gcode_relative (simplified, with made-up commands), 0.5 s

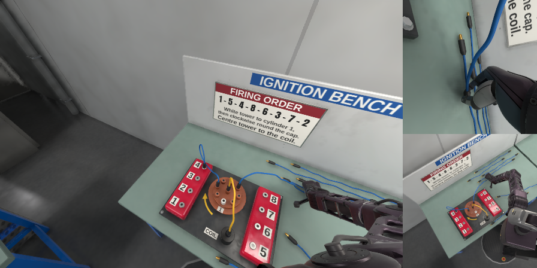R 320 -592 840, -16 -48 -86, 95 -31 0, 2, tips 13 29 104, 14 51 106, 6 37 53, -8 34 48, -18 34 44. Base. Camera 129 -22 1569, 68 -15 -72, -22 -98 0

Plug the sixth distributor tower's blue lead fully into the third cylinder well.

G91 G1 X-15.0 Y27.3 Z43.6 A3.3 B-5.8 C3.9 S0.0
M100 (ring) -1.0 0.9 -0.9
M100 (little) -0.3 0.9 0.2
